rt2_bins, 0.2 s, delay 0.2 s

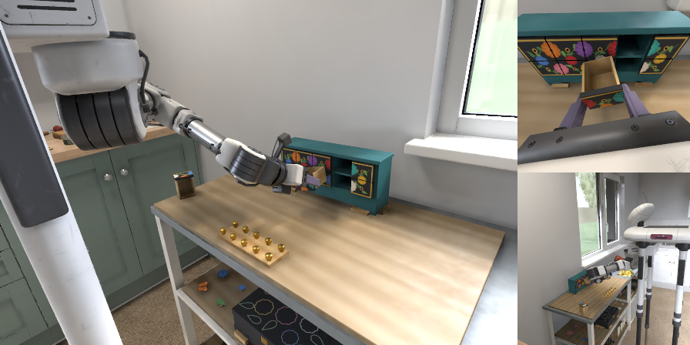R 676 -40 107, 87 -1 -50, 10 -98 19, 59. Base. Camera 99 -490 427, 63 69 -36, 71 -70 -8

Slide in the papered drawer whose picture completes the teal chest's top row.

0 132 120 134 130 128 127 154 128 128 128
